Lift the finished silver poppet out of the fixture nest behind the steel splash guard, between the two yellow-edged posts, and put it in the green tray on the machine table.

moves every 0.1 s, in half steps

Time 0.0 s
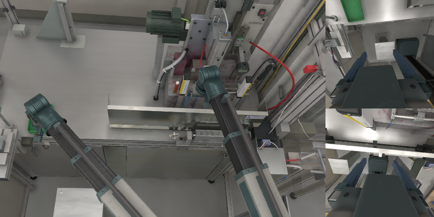C563 R574802406500600500600500500080e581739382 L427802366500600500600500500080e444739347

R503496497 L503496497500500500497
R510496491 L513496501502500501500
R523496479 L530496505504500500490
R545496462 L558496512506502500500
R565496443 L585494518510502502492
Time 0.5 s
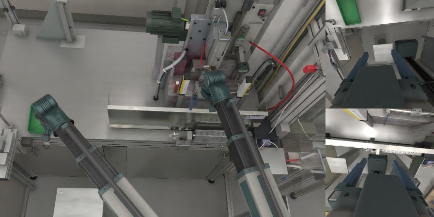C563 R581802400500600500600500500080e586739377 L436802368500600504600500499063e451739347

R577496433500502500500 L601494522513502501500
R580496430 L607494524513502499492
R580498430500502500500 L606494526513502499500
R580498432500502500500 L604494525513502499493
R580498430 L606492526513502499500
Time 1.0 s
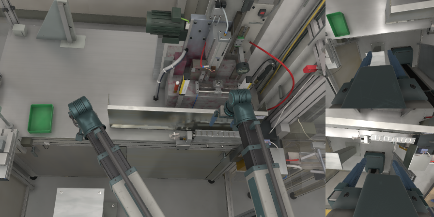C563 R602802382499600500600501499080e604739358 L465801375501599516600500498047e476739344

R579498430500502500500 L605492523513502501492
R579498430 L605492523513502499500
R577498433 L604490525513502499493
R564498445501502498500 L603490527513502499500
R545498462 L603490527513502499500
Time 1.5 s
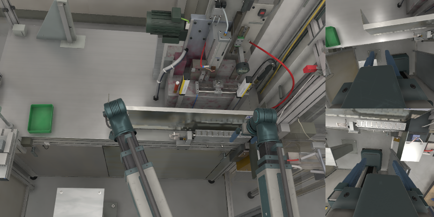C563 R622802365499600501600501497080e621739340 L494799383501596527600500496032e500739342

R524498477 L603490527513502499500
R511498489 L603488527513502499500
L603488527513502499500
L603488527513502499497
L601486526513502499500
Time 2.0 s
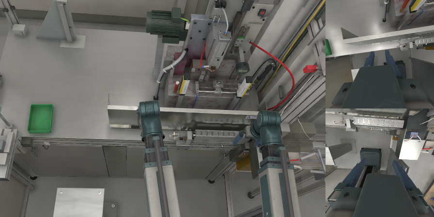C563 R624802363500600500600500497080e623739337 L520797390501593537600501495032e523739341

L601486528514502497500
L602486531512504496500
L601486533511504498500
L601484533513502499500
L601482533513502499500
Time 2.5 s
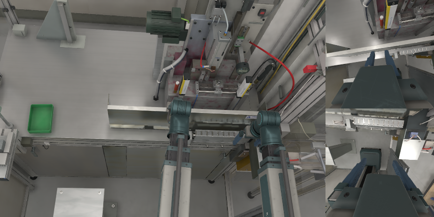C563 R624802363500600500600500497080e623739337 L551794400503587549600500493029e544739344

L600482536513504499500
L598482540513504499500
L597482542512504496500
L596482546512504496500
L592482550513502499500
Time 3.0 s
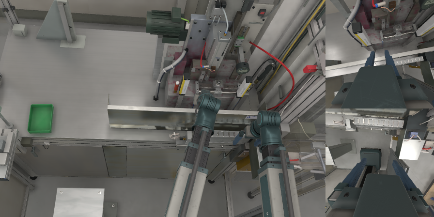C563 R624802363500600500600500497080e623739337 L579790412506580559599500490029e565739350

L591480554513502499500
L585480558511504498500
L580482565511504498500
L575482572511504498500
L570482574511506498500
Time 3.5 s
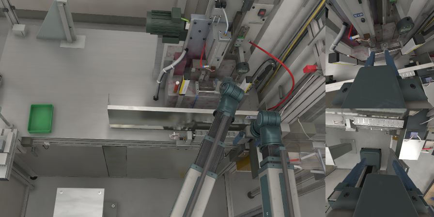C563 R624802363500600500600500497080e623739337 L600786428508574566599500487029e584739364

L557482563510504497500
L537486542507502498500
L519490522
L506494507
hold
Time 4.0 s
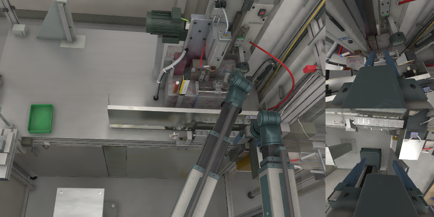C563 R624802363500600500600500497080e623739337 L609784440510571570599500485029e591739373

hold
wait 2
R497498497
L498496495
hold
R500498496
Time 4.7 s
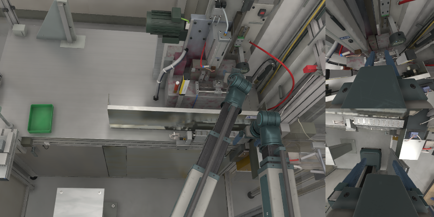C563 R624802363500600500600500497080e623739337 L609784439511571570599500485029e591739373

L499496497
hold
R499500497 L499498497
R499508497e499510502 L499506497e498510499
R499520497e499522502 L499518497e498522499
R499534497e499534502 L499532497e498534499
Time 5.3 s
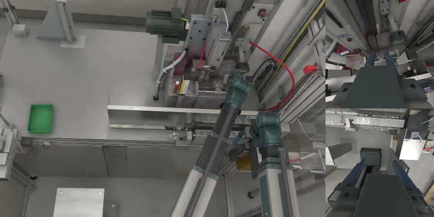C563 R624803363500600500600500497080e623741337 L609785439511571570599500485029e591741373

R499544497e499542502 L499542497e499542502
R499554497e499544502 L499552497e500544506
R499554497e499544502 L499550497e500544504
R499554497e499542502 L499548497e499542502
R499554497e499542502 L499548497504500500500e499542502
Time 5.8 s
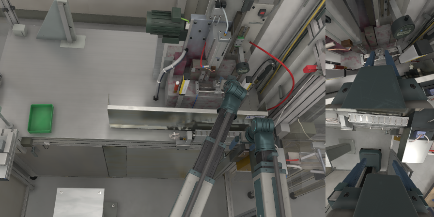C563 R624816363500600500600500497080e623754337 L609799439510572569599500485029e591754374

R499554497e499542502 L499546497e498542499
R499554497e499542502 L499546497e498542499
R499552497e499542502 L500546496e498542499
R499554497e499542502 L499546497e500542500
R499552497e499542502 L499546497e498542499
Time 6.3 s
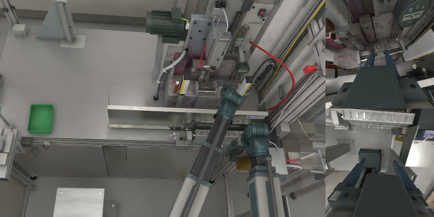C563 R624828363500600500600500497080e623766337 L609810439510572569599500485029e591766373

R499552497e499542502 L499544497e498542499
R499544497e501542503 L499538497e497542497
R501532498e501536503 L499526497e498536495
R501516498e501518503 L500512496e499518497
hold
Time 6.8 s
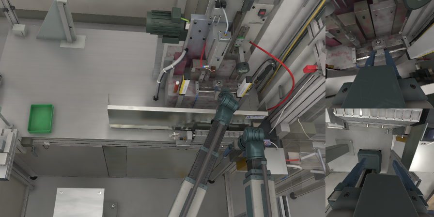C563 R624839363500600500600500497080e623776337 L609821439511571570599500485029e591776372

hold
hold
hold
L500498511
L501500524497500501494
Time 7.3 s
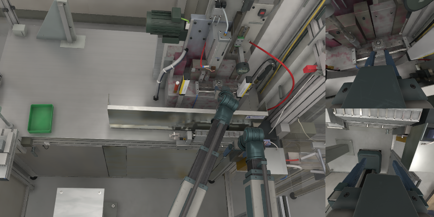C563 R624839363500600500600500497080e623776337 L609820441510571570599500485029e591776374

L502504539496500500500
L503504548496500500493
L502502544
L503500531498500499500
L501498520
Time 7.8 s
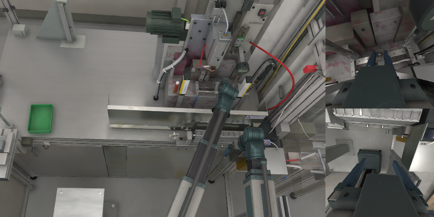C563 R624839363500600500600500497080e623776337 L610822452510573567599499485022e593776386

L499496513
hold
hold
L499496497500500500478
hold
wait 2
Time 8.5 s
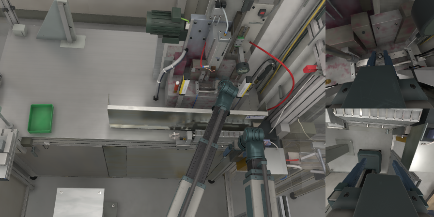C563 R624839363500600500600500497080e623776337 L610822453510573567599500485021e593776388

hold
hold
hold
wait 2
L499492497502500501500
L499490497504500500500
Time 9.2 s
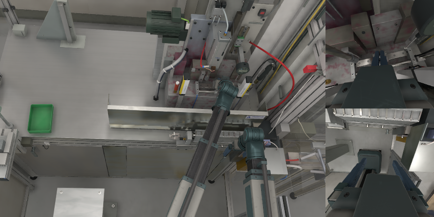C563 R624839363500600500600500497080e623776337 L610822453510573568599500485003e593776388

L499486497507500498500
L500482496509500499500
L499474487513500499500
L496468481518500498500
L496468481516502498500
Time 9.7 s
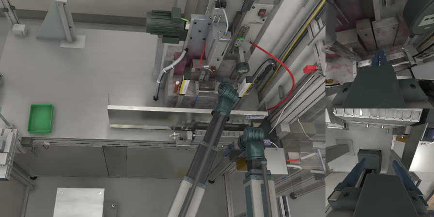C563 R624839363500600500600500497080e623776337 L610817451511565575599500485003e592776381

L498474484514500497500
L499484491
hold
hold
hold
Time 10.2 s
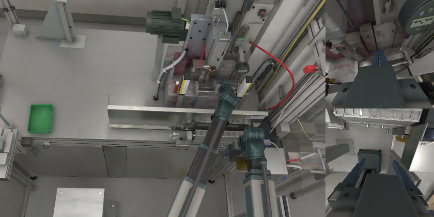C563 R624839363500600500600500497080e623776337 L610814450512560579599500485003e591776377

L488490482504500500500
L477482465509498499500
L460472442513496499500
L447466426516494498500
L434470421514494497500
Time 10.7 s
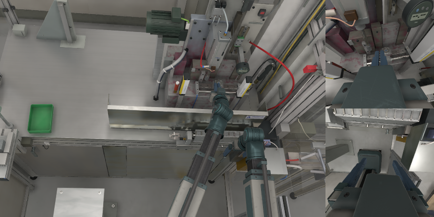C563 R624839363500600500600500497080e623776337 L600808436510551585599500488003e584776363

L427476423511494498500
L420484430506492500500
L413490436504492501500
L408492445502492501500
L400494453502492501500
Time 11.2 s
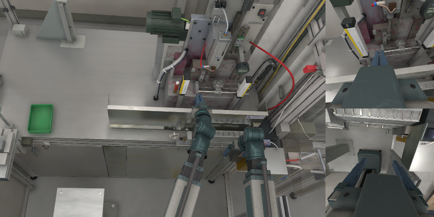C563 R624839363500600500600500497080e623776337 L576805419504547588600500495003e567776341

L398496465500492500500
L395498477500492500500
L391498488500490500500
L391498494500490500500
L390498501500492500500
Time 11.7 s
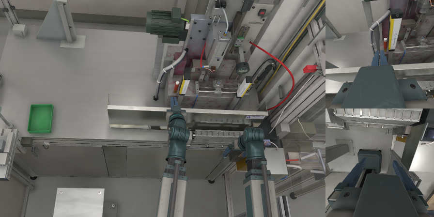C563 R624839363500600500600500497080e623776337 L546805415498547588600500503003e547776335

L390498502500492500500
L390500502500492500500
L390500502499492502500
L390498502499492502500
L392498503500492500500
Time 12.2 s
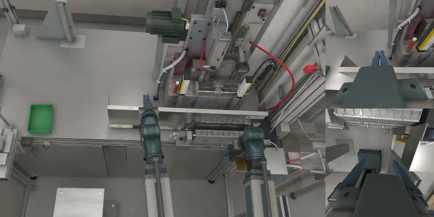C563 R624839363500600500600500497080e623776337 L516806417492547588600500509003e526776337

L390498501500492500500
L389496498500492500500
L392494497502492501500
L392494497502492501500
L390494496502492501500
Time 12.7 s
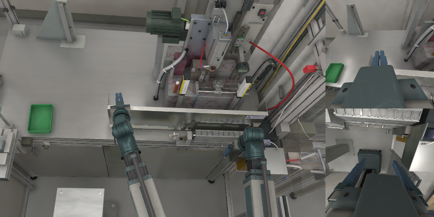C563 R624839363500600500600500497080e623776337 L485805417486546587599499516003e505776338

L391496494502492501500
L393498495500492500500
L393500495500492500500
L393502495497492501500
L391502494497492501500
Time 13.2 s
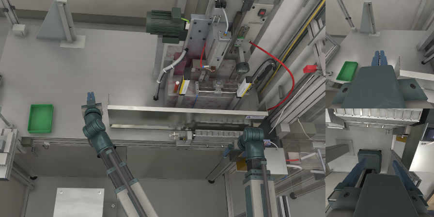C563 R624839363500600500600500497080e623776337 L455806416480547586597500522003e483776341

L391502492498492499500
L391502492498492499500
L393504493496494500500
L393504493496494499500
L393502493498492499500
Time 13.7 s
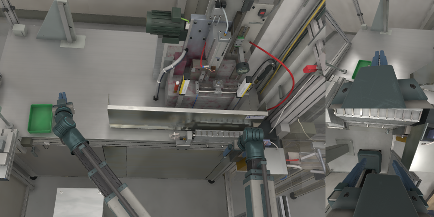C563 R624839363500600500600500497080e623776337 L427807415476550583596499528003e458776344

L393500495498492499500
R501498498 L393500493498492499500
L400500493497492501500
L423498494
L450498496500496500500
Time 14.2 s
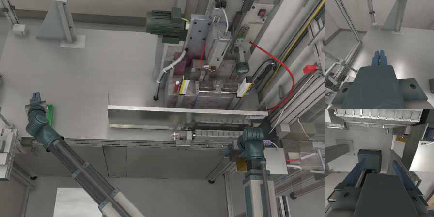C563 R624839363500600500600500497080e623776337 L398808414471551581594500534003e436776346

L478496496
L497496497
hold
hold
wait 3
L504498500
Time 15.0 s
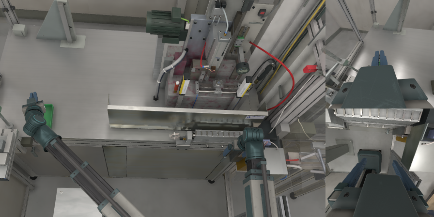C563 R624839363500600500600500497080e623776337 L397808414470551581594499535003e434776346

hold
hold
L503496497
hold
L503498499
R501506498e499508502 L501504498e499508502
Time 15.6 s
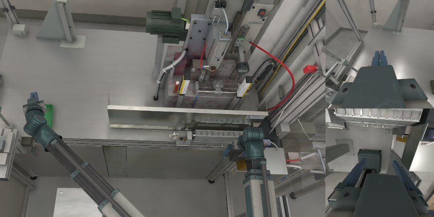C563 R624839363500600500600500497080e623776337 L397809414470551580594499535003e434776347

R501518498e499520502 L501516498e500520500
R501528498e499530502 L501526498e500530500
R503536499e499536502 L503536499e499536502
R503546499e499542502 L503544499e499542502
R501554498e499544502 L501554498e498544506
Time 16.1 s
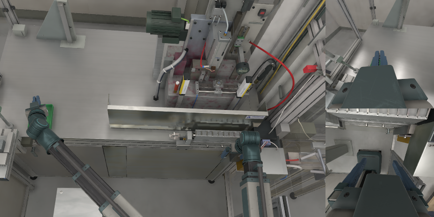C563 R624849363500600500600500497080e623785337 L397819415470552580594499535003e434785347

R501554498e499544502 L501552496e499544504
R501554498e499542502 L503548497e499542502
R503552497e499542502 L503544497504500501500e500542500
R503556499e500542500 L501546498e499542502
R501554498e499542502 L501546498e497542501
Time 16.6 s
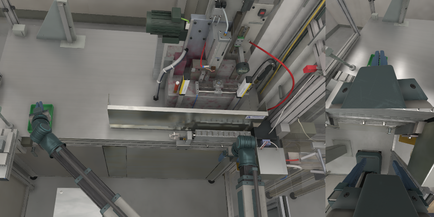C563 R624861363500600500600500497080e623797337 L397832414471553580594500535003e434797347

R501554498e499542502 L501544498e499542502
R501552498e499542502 L501544498e500542500
R503554499e499542502 L503546499e499542502
R501552498e499542502 L503544499e500542500
R501554498e500542500 L501544498e500542500
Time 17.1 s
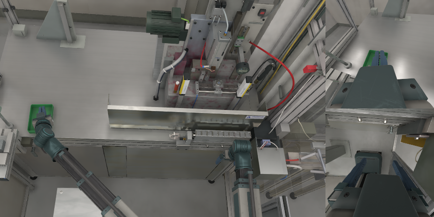C563 R624874363500600500600500497080e623810337 L397844415471553580594500535003e434810347

R501554498e499542502 L501546496e500542500
R503554499e499542502 L501544496e500542500
R503554499e500542500 L503544499e500542500
R501550498e500542500 L503542499e500542500
R501544498e500542500 L501536498e501542498
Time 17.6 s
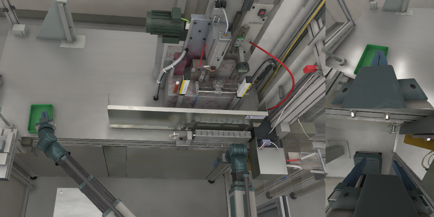C563 R624886363500600500600500497080e623822337 L397857414471552580594499535003e434822347

R501532498e500534500 L501526498e501534496
R501516498e500518500 L501512498e501518498
hold
hold
L489496502
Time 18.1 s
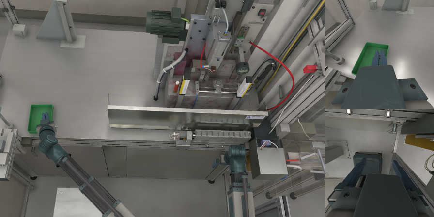C563 R624890363500600500600500497080e623827337 L397859414470551581594499535003e434827347

L472500506498500499500
L457506511496500499500
L452512514493500497500
L465526508485500494500
L485536501479500492500
